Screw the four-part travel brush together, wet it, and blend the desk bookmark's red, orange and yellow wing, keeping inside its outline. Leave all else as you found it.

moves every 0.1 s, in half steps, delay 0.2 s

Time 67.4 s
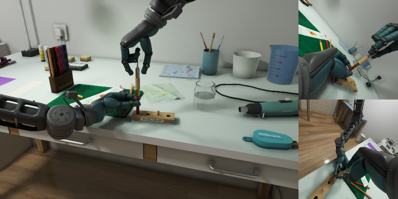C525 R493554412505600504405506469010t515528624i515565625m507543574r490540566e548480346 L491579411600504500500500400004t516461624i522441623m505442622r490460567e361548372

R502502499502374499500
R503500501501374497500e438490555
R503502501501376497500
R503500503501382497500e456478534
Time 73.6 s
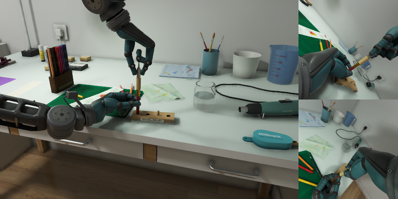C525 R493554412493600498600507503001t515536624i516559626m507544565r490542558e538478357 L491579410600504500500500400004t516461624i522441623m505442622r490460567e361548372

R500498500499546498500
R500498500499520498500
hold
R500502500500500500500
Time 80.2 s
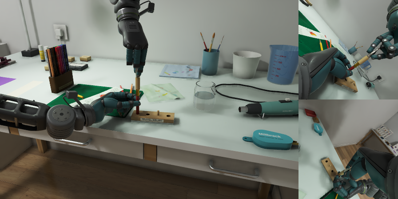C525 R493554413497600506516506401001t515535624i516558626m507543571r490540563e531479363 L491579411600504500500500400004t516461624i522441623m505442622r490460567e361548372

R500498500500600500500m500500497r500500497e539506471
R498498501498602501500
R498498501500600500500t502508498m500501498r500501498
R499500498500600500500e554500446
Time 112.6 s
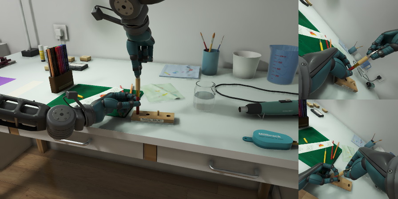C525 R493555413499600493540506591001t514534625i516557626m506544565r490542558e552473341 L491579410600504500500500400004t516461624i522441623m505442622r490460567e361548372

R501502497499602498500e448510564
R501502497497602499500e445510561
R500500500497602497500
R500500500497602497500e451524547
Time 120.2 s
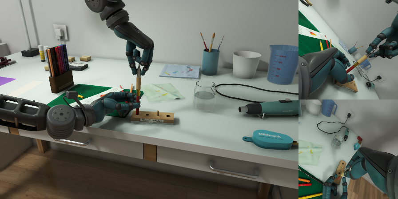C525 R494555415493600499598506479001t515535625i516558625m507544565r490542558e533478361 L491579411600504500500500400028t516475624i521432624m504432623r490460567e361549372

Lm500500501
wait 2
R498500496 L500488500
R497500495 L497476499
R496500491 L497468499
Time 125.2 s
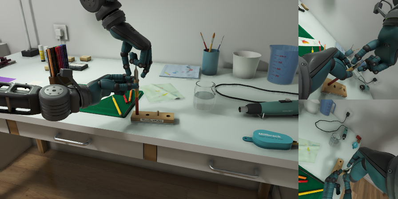C525 R492555410493600499598506479015t515526625i515568626m507543569r490540564e534477360 L490564409600503500500500400009t515464624i522440624m504440623r490460567e356547374

Rm499500502
R500498500m499500502
R500482500m500500502
R500464500500496500500m500500502
R500452500502476499500m500501502 L500500500
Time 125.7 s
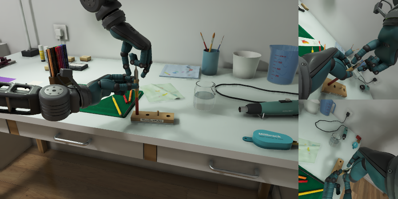C525 R492553410493600499598506479015t515526625i515568626m506543572r490540566e535477360 L490564409600503500500500400009t515464624i522440624m504440623r490460567e356547374

R500450500501450497500e515458484
R500444500502424495500e525448473 L500492500
R500436500504410494500e537442456 L500484500
R500440500505416496500e541452450 L500478500
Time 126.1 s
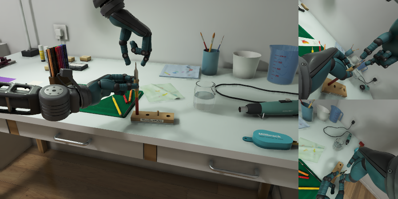C525 R492544410496600498599504509015t515526625i515568626m506544574r490540566e538469357 L490564409600503500500500400009t515464624i522440623m504440623r490460567e356547374

R499454498505434496500e534464455 L500480500
R499474498503462497500e522480472 L500484500
R500490500
hold
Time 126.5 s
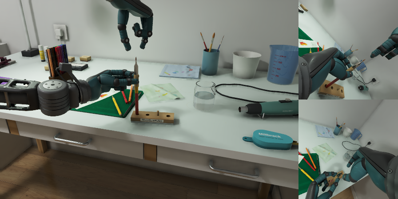C525 R492534410500600500585500553015t515526625i515568626m506544574r490540566e544462348 L490560409600503500500500400009t516464624i522439624m504440622r490460567e355546375

hold
Ri500501500
Rt499493501i501510502m499501508
Rt499479502i503522502m499509531
Rt500468499i506530499m498537547
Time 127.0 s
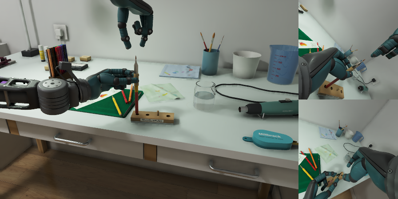C525 R492534410500600500584500554018t515524625i515571626m506544576r490540566e544462348 L490560409600503500500500400009t516464624i522439624m504440622r490460567e355546375

Rt501470497i504524498m500553541
Ri505516497m501550519
Rm502530503
Rm501513499
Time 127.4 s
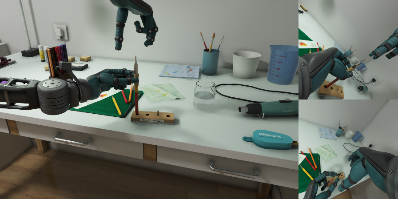C525 R492534410500600500584500554093t515490624i521603625m505593627r490540566e544462348 L490560409600503500500500400009t516464624i522439624m504440622r490460567e355546375

Ri501501500
hold
R499500503501490502500t500516501i500488501m500489500 L501498502508504503500
R498498510501474502500i500487501 L500494504523508507500
R499496516500456500500t500514501i500488500m500489500 L500490509541510512500
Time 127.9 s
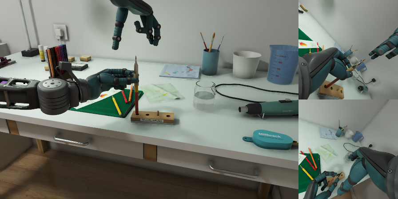C525 R492534410500600500584500554096t515489623i523605625m506606626r490540566e545462348 L490560409600503500500500400009t516464624i522439624m504440622r490460567e355546375

R499496521500444500500t499512500i500490500m500489500 L500486509552512513500
R500496524501436502500t500513500i500489500m500488500e528500461 L501486511558514515500
R498496525501428502500t500512500i500489500m500488500e530500455 L500486509558516515500
R497494528501424502500t500511500i500490500m500488500e528502456 L501486511558516515500
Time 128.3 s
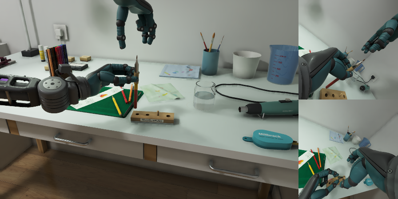C525 R492533413500600500563500578065t515508625i523587626m506589626r490540566e549462342 L490558411599513495491529405009t516464624i522439624m504440622r490460567e354542380

R497494528501424502500i500490500m500488500e525506460 L500488509560516516500
R497494528501424502500t500502499i500498499m500498499e520506467 L500486509560516516500
R497498528501424502500t500501500i500496500m500496500e518510472 L500486509559516517500
R497502528501424502500t500502500i500497500m500498500e510510484 L500486509558516515500
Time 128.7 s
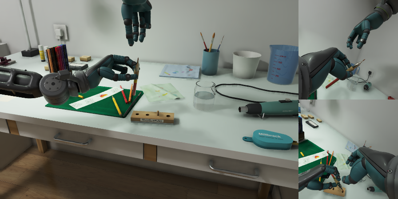C525 R491532419500600500516500599038t515521625i523574626m506574626r490540566e554462334 L490556412596527493477563426009t516464624i522439624m504440622r490460567e353535388

R499506527499424503500t500505499i500495499m500495499r500500497e505510496 L501486506558516515500
R499508527501426502500t500502500i500499500m500499500r499500500e500512504 L501488506558516515500
R498510525502428504500t500499500m500499500r500500501 L501488506556516516500
R499512521501430502500 L499488507552514513500
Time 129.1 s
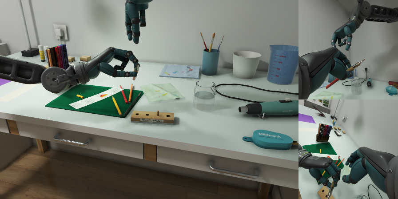C525 R491533424500600499465501594032t515524624i523570625m506571625r490540564e555464333 L490554414592540496462583459009t516464624i522439624m504440622r490460567e353526396

R499516518501428502500t500499500 L500488504546512514500e505452529
R499520516503424501500 L500494504536510512500
R499524516503422501500 L501496502520506506500
R498524514501424502500
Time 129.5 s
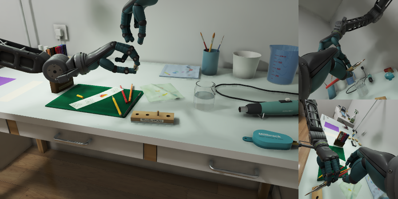C525 R491536428500600499425500566034t515522624i523572626m506571625r490540566e553472338 L490552415587549504451587493009t516464624i522439624m504440622r490460567e354517402

R499522512500430500500
R499520512502436499500e461524549
R501516511502444499500e461514545
R500512509500458500500e465508538
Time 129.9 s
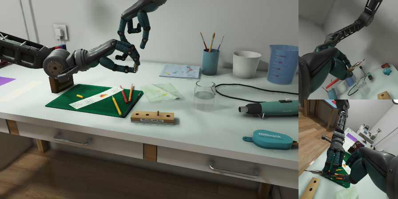C525 R490540431500600499402500521034t515522624i523572626m506571625r490540566e547480348 L490552416586550505450587499009t516464624i522439624m504440622r490460567e354517402

R500506504500478500500e481508520
hold
hold
R500500500500500500500
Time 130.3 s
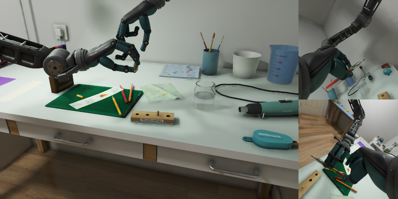C525 R490542432499600500400499497034t515522624i523572626m506571625r490540566e542482353 L490552416586550505450587499009t516464624i522439624m504440622r490460567e354517402

hold
hold
hold
R503518501496498500500t500503500i500496500m500497500
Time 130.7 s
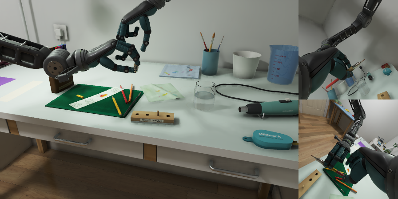C525 R490542432499600500400499497034t515522624i523572626m506571625r490540566e542482353 L490552416586550505450587499009t516464624i522439624m504440622r490460567e354517402

R504532500490498498500t500504500i500494500m500495500
R503540501488498499500t500504500i500494500m500495500
R502534499t500504500m500496500
R502532499496500500500t500501500i500499500m501500500
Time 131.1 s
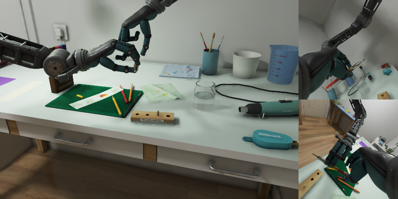C525 R491547432500600495400500496026t515526624i523566626m506567625r490540566e539485355 L490552416586550505450587499009t516464624i522439624m504440622r490460567e354517402

R501528497t500505499i500496499m500497499r500500499e494508505
R500516500t500502500i500499500m500499500r499500500e495500504
R500506500t500505499i500497499m500497499r500500499
Rt500498500i500501500m500501500r500500501 L500500500
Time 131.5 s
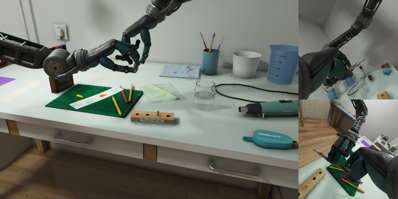C525 R491553432500600493400500496019t515530624i523563625m506564625r490540566e538487356 L490552416587550505450587499009t516464624i522439624m504440622r490460567e354516402

Rt500499500m500501500
Rt500498501m500501501
hold
hold
hold
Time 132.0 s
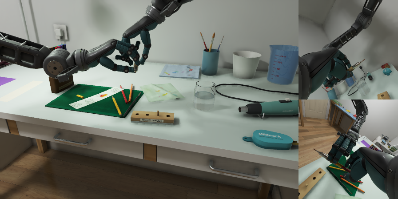C525 R491553432500600493400500496020t515529624i523564625m506565625r490540566e538487356 L490552416586550505450587499009t516464624i522439624m504440622r490460567e354517402

R500498500503500501500
R502498499
R501498497
hold
hold
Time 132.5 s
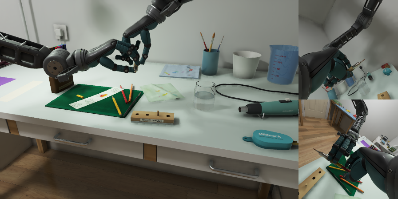C525 R491553432500600494400500496020t515529624i523564625m506564625r490540566e539487356 L490552416586550505450587499009t516464624i522439624m504440622r490460567e354517402

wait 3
Rt501512499i498492498m498492497
Rt501514498i498491497m498491496
Rt502515497i498491497m498491496
Rt502517495i499491497m500491496
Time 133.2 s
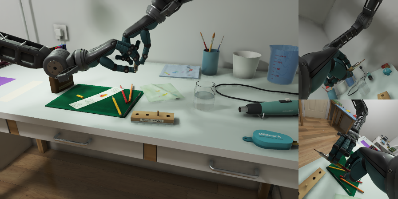C525 R491552432500600494400500496010t516535624i522560624m505560624r490540566e539487356 L490552416586550505450587499009t516464624i522439624m504440622r490460567e354517402

Rt503520492i499491496m500491495
Rt502520492
hold
hold
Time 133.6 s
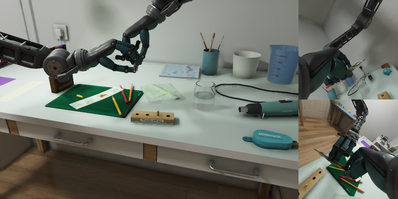C525 R491552432500600494400500496004t516538624i521557623m504557622r490540566e539487356 L490552416586550505450587499009t516464624i522439624m504440622r490460567e354517402

hold
Lt500495498i500502499m500502499
Lt499500500i500501500m500501500
Lt500502500i500498500m500498500
Lt500504500i500496500m500496500
Lt500511500i500491501m500491501
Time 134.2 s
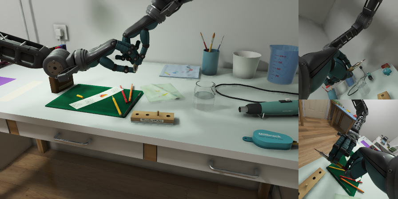C525 R491552432500600494400500496004t516538624i521557623m504557622r490540566e539487356 L490552416586550505450587499010t515465625i522439624m504440623r490460567e354517402

Lt500512499i501492501m501492502
Lt500508499i501497501m502496502
Lt500502500i501500501
Lm501500501
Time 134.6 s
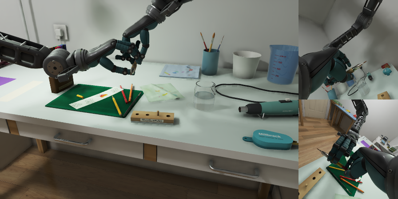C525 R491552432500600494400499496004t516538624i521558623m504557622r490540566e539487356 L490552416587550505450587499030t515476624i523431624m504432624r490460567e354517402

hold
L487492500t500499500
L463480497i500499500
L443476500495492498500
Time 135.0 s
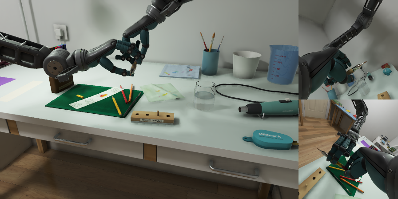C525 R491552432500600494400500496004t516538624i521558623m504557622r490540566e539487356 L489551416587550505450587499030t515476624i524431625m506431625r490460567e353516402

R498500501 L436484501481478493500
R515496504506506495500 L442502503471464489500
R544488510516516488500 L453516504465456487500e448594407
R572478517526528481500 L462524509465452486500e470592402
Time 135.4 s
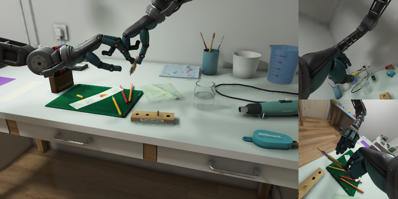C525 R492552432501600495400500497004t516538624i521558623m504557621r490540566e540486355 L478548416587548511454587483030t515476624i524430625m506431625r490460567e339523394

R586474520532534479500 L466524512462450485500e483580406
R587472517536536477500 L464526512463450486500
R586472513536536477500 L463526511463450486500
R582470510535538475500 L466526512463450486500
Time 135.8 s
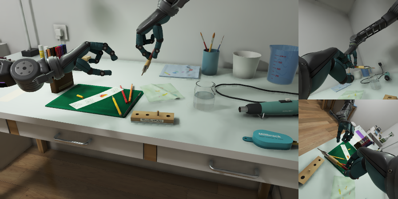C525 R508548436516598514403513520004t516538624i521558623m504557621r490540566e550480344 L470553419585544528474582449030t515476624i524430625m506431625r490460567e335539376

R582470506535538475500e535464437 L466526512461450487500
R577472500535536475500e530468442 L465524510463450486500
R573474497535536475500e525472444 L465524510463450486500
R567478493535536475500 L467522511463450486500
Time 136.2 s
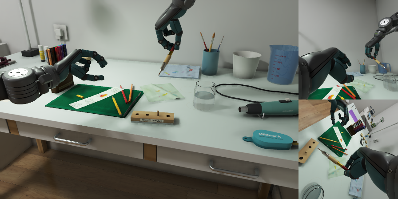C525 R525541438538588530414520548004t517538624i521558623m504557621r490540566e557474332 L462558422577546544503566425030t515476624i524430625m506431625r490460567e336546365

R565480492537538476500 L468524513463450486500
R562482491537538476500 L468518513463450486500
R560490492535538475500 L467520511463450486500
R560498492535538475500 L468520513463450486500
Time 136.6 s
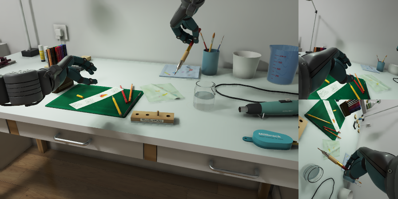C525 R539536437559571538433518572004t517538624i521558623m504557621r490540566e561473322 L454563424565552555535543417030t515476624i524430625m506431625r490460567e343553355

R560504492537538474500 L468522513463452486500e558518469
R554510493535534475500 L469522514463452486500e561514474
R547512496532530479500 L467522515463452486500e562510478
R532510498524522485500 L474536516468458488500
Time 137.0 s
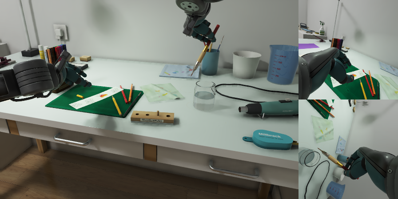C525 R552536435579551534456508589004t517538624i521558623m504557621r490540566e562480319 L447568427552561560565517426030t515476624i524430625m506431625r490460567e354557348

R517506499513512490500 L485556516477468493500
L494568516485480496500
L500566515
L504550509
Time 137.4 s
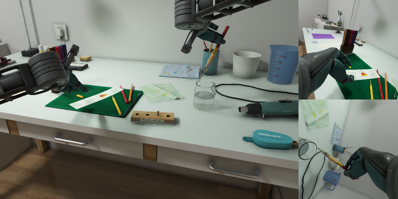C525 R556537435586541531466500594004t517538624i521558623m504557621r490540566e562483321 L443578430542569559581500441030t515476624i524430625m506431625r490460567e364558345

L503526503
hold
hold
hold
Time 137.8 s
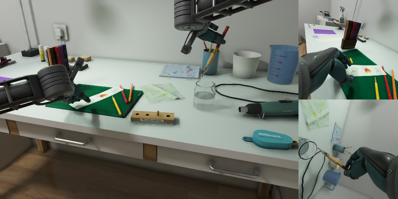C525 R556537435586541531465501594004t517538624i521558623m504557621r490540566e561483321 L444585431542569558582500442030t515476624i524430625m506431625r490460567e365558345

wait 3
R503508501489496501500
R506518499478492501500
R506532499481492502500
R502544499
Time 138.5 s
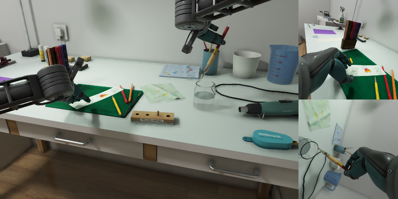C525 R557540435584544530462509592004t517538624i521558623m504557621r490540566e561482321 L444585431542569558582500442030t515476624i524430625m506431625r490460567e365558345

R500554500
R498556501 L498500501
R500552500
R500548500
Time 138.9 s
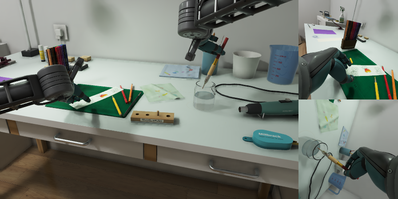C525 R557549435584545530462510592004t517538624i521558623m504557621r490540566e561486323 L443585431542570558582500442030t515476624i524430625m506431625r490460567e364558345

R500530500e494510511
Re497500508
hold
hold
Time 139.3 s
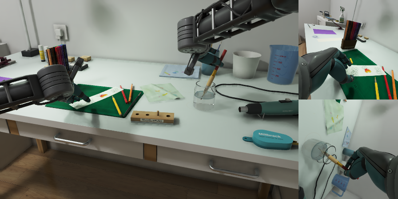C525 R557555435584545530462510592004t517538624i521558623m504557621r490540566e560488325 L443585431542569558582500442030t515476624i524430625m506431625r490460567e364558345

R499502498
hold
hold
hold
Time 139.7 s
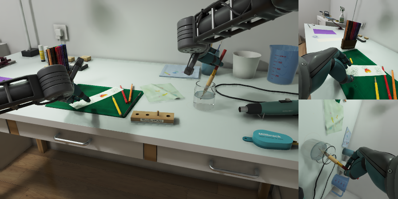C525 R557555434584545530461510592004t517538624i521558623m504557621r490540566e560488325 L443585431542569558582500442030t515476624i524430625m506431625r490460567e364558345

R502474499
R500448500
R501426502
R499424503
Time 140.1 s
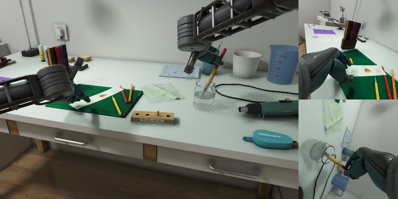C525 R557551434584545530461510592004t517538624i521558623m504557621r490540566e560486323 L443585431542570558581500442030t515476624i524430625m506431625r490460567e364558345

R485428509496496502500e505464496
R464444517494492505500 Le498500505
R437474531492486510500
R416504543489480514500
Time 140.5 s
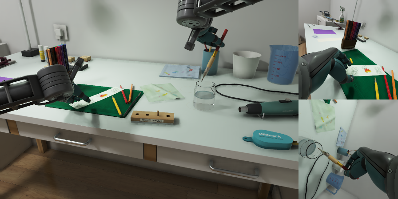C525 R554537436582547532459511590004t517538624i521558623m504557621r490540566e561480322 L444585431542570558581500442030t515476624i524430625m506431625r490460567e364559345

R404526549488478517500
R399528549488476517500
R399528549488476517500
R397528550485476516500
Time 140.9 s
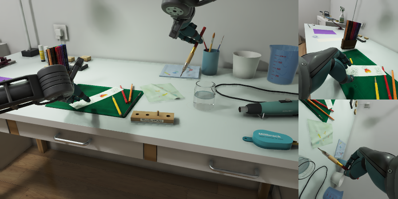C525 R535540445572558538445513583004t517538624i521558623m504556621r490540566e557479333 L443585431542569559582500442030t515476624i524430625m506431625r490460567e364558346

R397528550486476517500e457496569
R396530551486476517500e453496566
R397530548488476517500e446500569
R392532548488478517500
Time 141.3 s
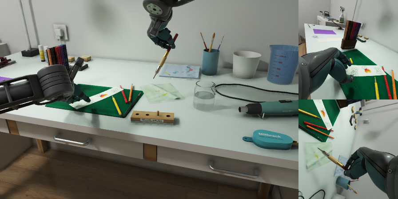C525 R514546456558569543431514571004t517538624i521558623m504556621r490540566e548479346 L443585431542569559582500442030t515476624i524430625m506431625r490460567e364558346

R392532548488478517500
R390534549486476517500
R392534548488476517500
R398538545490478516500
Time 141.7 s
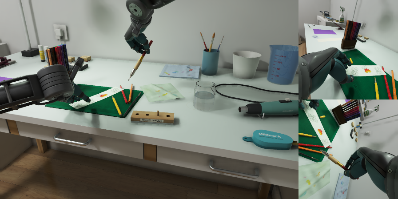C525 R489554467541580544418511556004t517538624i521558623m504556621r490540566e536481359 L443585431542569559582500442030t515476624i524430625m506431625r490460567e364558346

R414550538491482513500
R432558529492484510500
R450560521493486510500
R463554515494490507500
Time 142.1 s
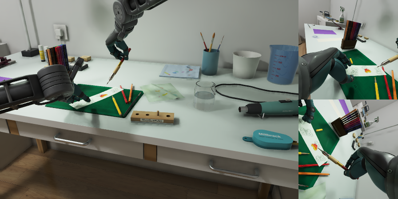C525 R474563473530585543412508546004t517538624i521558623m504556621r490540566e520490368 L443585431542569559582500442030t515476624i524430625m506431625r490460567e364558346

R480536509497494503500e466528507
hold
hold
hold
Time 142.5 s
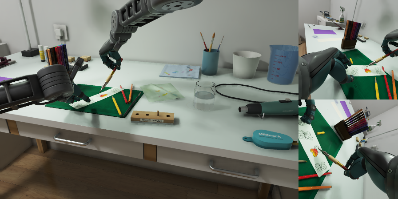C525 R468571475525587542409506542004t517538624i521558623m504556621r490540566e513497370 L443585431542569559582500442030t515476624i524430625m506431625r490460567e364558346

hold
hold
R500500500
hold
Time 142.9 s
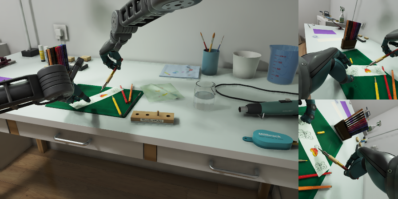C525 R468571475525587542409506542004t517538624i521558623m504556621r490540566e513497370 L443585431542569558582500442030t515476624i524430625m506431625r490460567e364558346

hold
R502504495 L499508503
R506506489 L499516503
R509508487 L498516501
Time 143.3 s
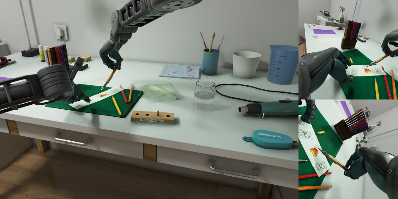C525 R468571475525587542409506541004t517538624i521558623m504556621r490540566e513497370 L443585431542569558582500442030t515476624i524430625m506431625r490460567e364558346

R509508487 L499512498
R505506491 L497510497
L496510495
Lm500499500
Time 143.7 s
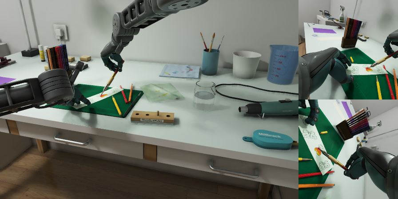C525 R470573473525587542409506542004t517538624i521558623m504556621r490540566e516497368 L443588431542569559581500442030t515476624i524430625m506431625r490460567e364558345

hold
hold
hold
hold
